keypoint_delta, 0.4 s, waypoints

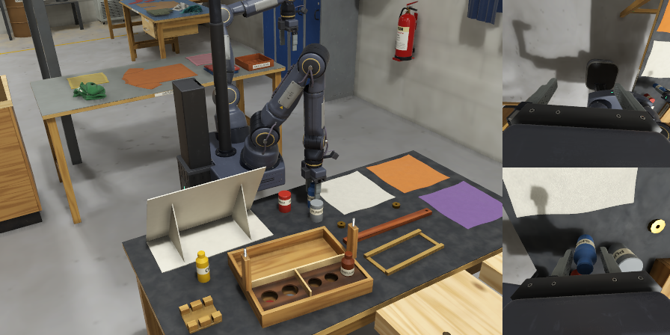R 197 992 1604, 0 100 0, 41 0 -91, 53. L 145 578 2230, 0 100 0, 40 0 -92, 110. Base. Camera 1060, -2 48 88, 100 4 0

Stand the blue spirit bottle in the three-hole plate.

R500499500501500495496501506 L500500500500500500500500500 B500500500
